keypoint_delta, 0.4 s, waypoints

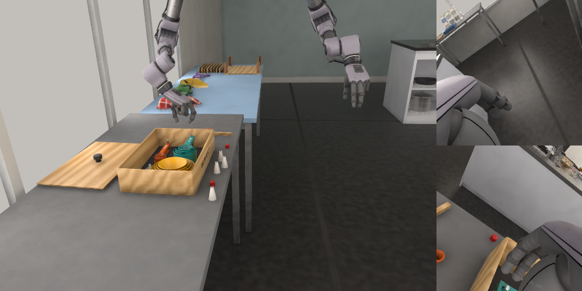R -162 438 1352, 0 100 1, 98 0 -19, 42, tips 15 18 125, 23 75 125, 5 75 125, -11 40 66, -27 38 59. L 508 362 1290, 0 100 0, -3 0 100, 96, tips 15 10 123, 26 -104 125, 5 -104 125, -11 -40 66, -27 -38 59. Base. Camera 573, -1 38 92, 100 4 0

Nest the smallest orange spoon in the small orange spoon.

R554528575495501502503501496t500500500i500500500m500500500r500500500l500500500 L500500500500500500500500500t500500500i500500500m500501500r500500500l500500500 B500500500
